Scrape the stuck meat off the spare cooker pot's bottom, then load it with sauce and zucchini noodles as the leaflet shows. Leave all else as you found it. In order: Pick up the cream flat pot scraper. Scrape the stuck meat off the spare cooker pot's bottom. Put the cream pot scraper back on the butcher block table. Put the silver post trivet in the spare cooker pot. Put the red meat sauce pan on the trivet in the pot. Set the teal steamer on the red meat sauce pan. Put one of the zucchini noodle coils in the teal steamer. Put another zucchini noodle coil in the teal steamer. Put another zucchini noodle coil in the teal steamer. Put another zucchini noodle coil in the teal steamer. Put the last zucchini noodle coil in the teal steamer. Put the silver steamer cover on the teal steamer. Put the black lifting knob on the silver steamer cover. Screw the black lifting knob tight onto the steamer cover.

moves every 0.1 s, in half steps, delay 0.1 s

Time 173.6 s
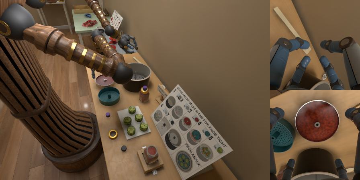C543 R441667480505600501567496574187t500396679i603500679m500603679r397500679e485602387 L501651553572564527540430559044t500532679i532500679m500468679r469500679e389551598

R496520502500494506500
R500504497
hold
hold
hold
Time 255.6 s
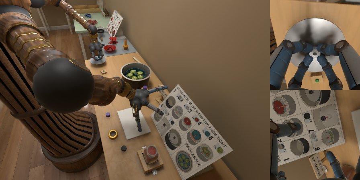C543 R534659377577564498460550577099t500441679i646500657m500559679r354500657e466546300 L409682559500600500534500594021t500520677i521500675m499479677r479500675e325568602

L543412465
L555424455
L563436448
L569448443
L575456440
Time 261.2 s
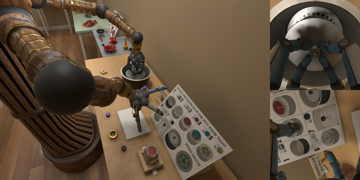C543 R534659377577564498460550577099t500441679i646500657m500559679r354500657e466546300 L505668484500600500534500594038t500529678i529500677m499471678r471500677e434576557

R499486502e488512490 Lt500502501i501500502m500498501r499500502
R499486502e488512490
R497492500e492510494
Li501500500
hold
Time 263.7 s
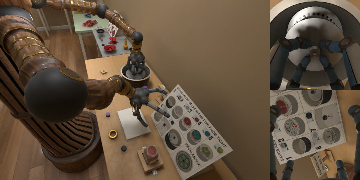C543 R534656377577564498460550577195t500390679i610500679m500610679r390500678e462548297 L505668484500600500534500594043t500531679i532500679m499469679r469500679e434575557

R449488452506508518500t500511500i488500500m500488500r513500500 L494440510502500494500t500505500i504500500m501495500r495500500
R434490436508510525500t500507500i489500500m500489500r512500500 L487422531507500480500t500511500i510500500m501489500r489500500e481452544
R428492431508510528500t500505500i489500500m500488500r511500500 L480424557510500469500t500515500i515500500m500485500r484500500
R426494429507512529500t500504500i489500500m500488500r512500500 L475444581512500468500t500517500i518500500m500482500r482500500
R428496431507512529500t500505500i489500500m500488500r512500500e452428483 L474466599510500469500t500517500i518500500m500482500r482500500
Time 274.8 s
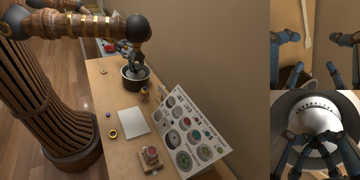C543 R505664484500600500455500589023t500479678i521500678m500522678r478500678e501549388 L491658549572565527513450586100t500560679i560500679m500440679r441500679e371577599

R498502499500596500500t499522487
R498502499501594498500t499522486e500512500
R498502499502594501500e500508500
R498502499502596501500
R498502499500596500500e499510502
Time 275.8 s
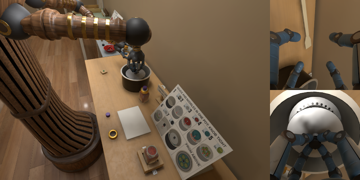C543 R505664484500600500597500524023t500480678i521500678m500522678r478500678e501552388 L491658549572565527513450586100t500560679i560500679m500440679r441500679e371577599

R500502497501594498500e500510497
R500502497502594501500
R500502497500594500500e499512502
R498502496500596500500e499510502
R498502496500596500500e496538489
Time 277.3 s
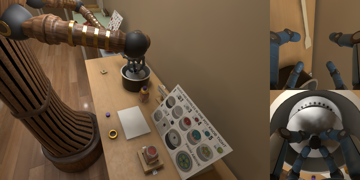C543 R505664484500600500532500405042t500469678i530500678m500530678r470500678e500563384 L491658549572565527513450586100t500560679i560500679m500440679r441500679e371577599

R498498499500492500500
R498500499500478500500
R498502499500456500500
R500502497501430498500e501494508
R498500496501414498500
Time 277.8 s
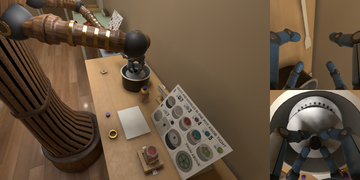C543 R505665484500600500562500421044t500468678i532500678m500531679r468500679e500562384 L491658549571565527513450586100t500560679i560500679m500440679r441500679e371577599

R498496496500408500500e502486507
R498498496500408500500
R498498499500408500500e501492508
R498498499500406500500e501492508
R500498497500406500500e501490511
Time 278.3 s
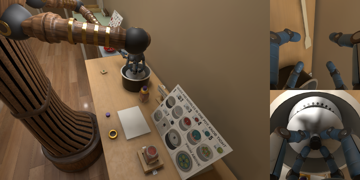C543 R505665484501600500600499498044t500468678i532500678m500531679r468500679e500558385 L491658549572565527513450586100t500560679i560500679m500440679r441500679e371577599

R500500497500408500500
R498498499500408500500e501492508
R497498497500406500500
R498498499500406500500e501490508
R500498497500408500500
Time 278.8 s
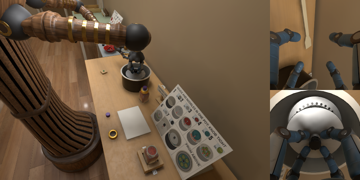C543 R505665484500600500571500571044t500468678i532500678m500531679r468500679e500556386 L491658549572565527513450586100t500560679i560500679m500440679r441500679e371577599

R500498497500408500500e500494506
R498500496500408500500
R497498497500408500500e499498507
R498498499500408500500e499496510
R500498497500406500500e499496510
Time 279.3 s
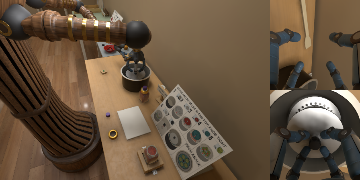C543 R505665484500600500490500600044t500468678i532500678m500531679r468500679e501554387 L491658549572565527513450586100t500560679i560500679m500440679r441500679e371577599

R498500496500406500500e500496503
R500498497501408498500
R498498499501408498500e500498506
R498496499500408500500
R497498497500406500500e499500510
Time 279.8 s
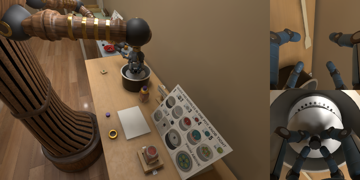C543 R505665484500600500417500555044t500468678i532500678m500531679r468500679e501552388 L491658549572565527513450586100t500560679i560500679m500440679r441500679e371577599

R498500496500406500500
R498500496500408500500e499496510
R498500496500408500500
R498496499501408498500e500496506
R498498499501408498500
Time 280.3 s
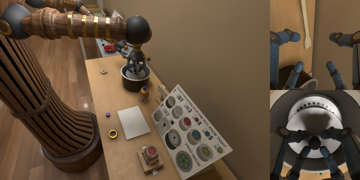C543 R505665484500600500405500470044t500468678i532500678m500531679r468500679e501550389 L491658549572565527513450586100t500560679i560500679m500440679r441500679e371577599

R500498497500406500500e499502507
R500498497500406500500
R498498499503408500500e500498503
R497500497502422501500t500505500i495500500m500494500r506500500
R500496497500446500500t500510500i489500500m500489500r511500500
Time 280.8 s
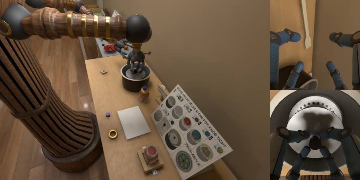C543 R505665484500600500462500407043t500468678i532500678m500531679r469500679e501549389 L491659549571565527513450586100t500560679i560500679m500440679r441500679e371577599

R500498497500470500500t500511500i489500500m500488500r512500500
Rt500511501i488500500m500488500r513500500
Rt500502500i499500499m500498499r502500499
Rt500508493i487500491m500485490r515500490
Rt500516487i475500482m500473481r526500481
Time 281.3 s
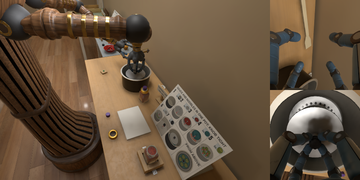C543 R505664484500600500481500402026t500477680i524500680m500523680r477500681e501549389 L491658549572565527513450586100t500560679i560500679m500440679r441500679e371577599

R498502499500510500500t500521486i469500479m500468478r532500478
R498504499501524498500i471501481m500470480r531500480e499502510
R497506497501548498500
R498504496500574500500i471502482e499510507
R500504497500590500500
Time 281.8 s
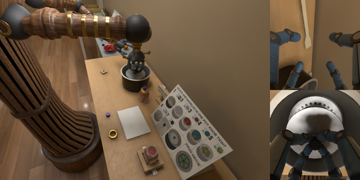C543 R505665484500600500455501410023t500478677i522499677m500521678r479501678e501549389 L491658549572565527513450586100t500560679i560500679m500440679r441500679e371577599

R500506497500594500500e499514504
R498504496500596500500
R498504496500596500500e500508503
R498504496500594500500
R497504497499594502500r530498480e499512504
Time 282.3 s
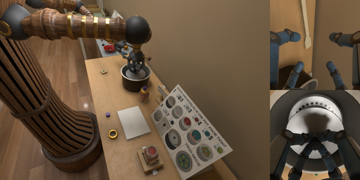C543 R505665484501600500401501486023t500478677i522499677m500521678r479501678e501551388 L491658549572565527513450586100t500560679i560500679m500440679r441500679e371578599

R500504497499596502500
R498504496500594500500e499512502
R498504496500594500500
R498504496500594500500e499514502
R498504496500596500500e499512504
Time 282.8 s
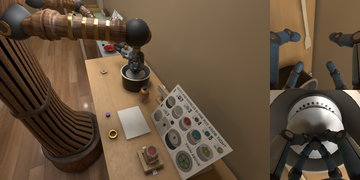C543 R505665484500600500421500562023t500478677i522499677m500521678r479500678e501553388 L491658549572565527513450586100t500560679i560500679m500440679r441500679e371577599

R498504496500596500500
R498504496502594501500i471503482m500470481r530497481e499516502
R498504496502594501500
R497504497499594502500e499514502
R497504497499594502500e495544493
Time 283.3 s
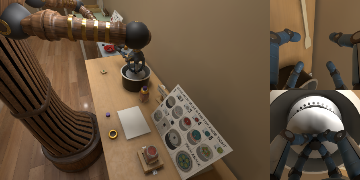C543 R506665484500600500499500600023t500478677i522499677m500521678r479500678e501555387 L491658549572565527513450586100t500560679i560500679m500440679r441500679e371577599

R497504497500594500500
R498504496500596500500
R497504497500596500500e497522497
R497504497502594501500
R497504497502594501500
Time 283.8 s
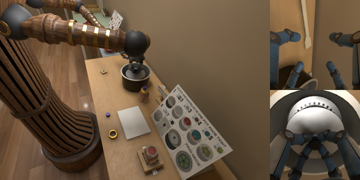C543 R506665484500600500577500564023t500478677i522499677m500521678r479500678e500562385 L491658549572565527513450586100t500560679i560500679m500440679r441500679e371577599

R497504497500594500500e496522499
R497504497500594500500
R497504497500594500500e496520499
R497502497500596500500
R497504497500596500500e496520499
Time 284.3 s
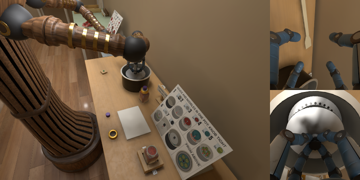C543 R506665484500600500596500472023t500478677i522499677m500521678r479500678e499568383 L491658549572565527513450586100t500560679i560500679m500440679r441500679e371577599

R497504497502594501500
R497502497500596500500e494524498
R498502499500596500500t500516491i477503487m501475486r525497485
R498502499500576500500t500506497i491501496m500490495r510499495
R498502499500550500500t500499500i501500500m500501500r499500500e496514502
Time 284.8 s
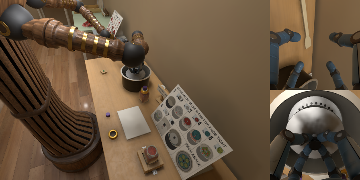C543 R505665484500600500548500412024t500478677i522499677m500521678r479500678e498573382 L491658549572565527513450586100t500560679i560500679m500440679r441500679e371577599

R497504497500526500500t500499500
Rt500498500i501500500m500501500r499500500
Rt500498500i502500500m500501500r498499500
Rt500495500i505500500m500506500r494499500
Rt500494501i507501501m500508500r491499500
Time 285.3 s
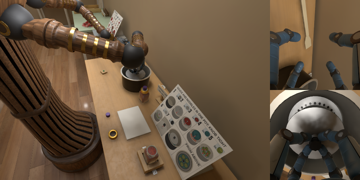C543 R505666484500600500533500405030t500475678i525499678m500525679r475500678e497574382 L491658549571565527513450586100t500560679i560500679m500440679r441500679e371577599

R500498497i506501501r494500500
R500498497501498498500t500497501
R500494497501486498500m500501500
R498492496500468500500
R498492496500442500500e505482507
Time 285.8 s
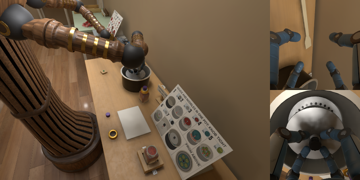C543 R505665484500600500544500410043t500469679i531500679m500532679r469500678e497574381 L491658549572565527513450586100t500560679i560500679m500440679r441500679e371577599

R498496499500418500500e506474508
R500498500500406500500
R498500499500406500500e503484508
R500498497500406500500
R498496496500406500500e503482508
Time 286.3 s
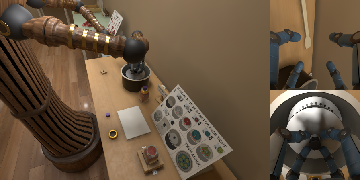C543 R506665484500600500596499473043t500469679i532500679m500532679r469500678e499568383 L491658549572565527513450586100t500560679i560500679m500440679r441500679e371577599

R497498497502408501500
R498498499502408501500e503482508
R500498497500408500500
R500498497500406500500
R500500497500406500500e502486507
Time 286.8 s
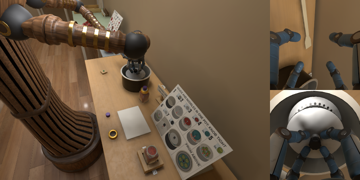C543 R505665484500600500586500551043t500469679i532500679m500532679r469500678e499564384 L491658549572565527513450586100t500560679i560500679m500440679r441500679e371577599

R500498497501408498500
R498496499501408498500e502486507
R497500497500408500500
R498498496500408500500e501490511
R500498497500408500500
